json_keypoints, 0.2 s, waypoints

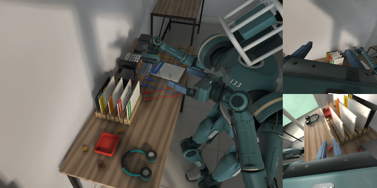R 352 -435 166, 55 65 -53, 71 -70 -12, 20. L 367 67 557, 57 -82 -7, -82 -55 -17, 110. Base. Camera 664 637 1112, -18 -68 -71, -96 28 -2
{"right": {"points": [285.8, -512.1, 229.7, 338.0, -420.8, 168.6, 365.9, -448.4, 163.9]}, "left": {"points": [298.5, 165.0, 565.2, 313.5, 30.8, 545.7, 419.7, 102.4, 567.9]}, "base": [0.0, 0.0, 0.000]}

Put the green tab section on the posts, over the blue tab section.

{"right": {"points": [319.4, -500.2, 236.8, 360.7, -407.9, 169.3, 392.5, -431.4, 168.2]}, "left": {"points": [298.4, 165.0, 565.3, 313.4, 30.8, 545.8, 419.6, 102.4, 568.0]}, "base": [-0.1, 0.0, 0.000]}
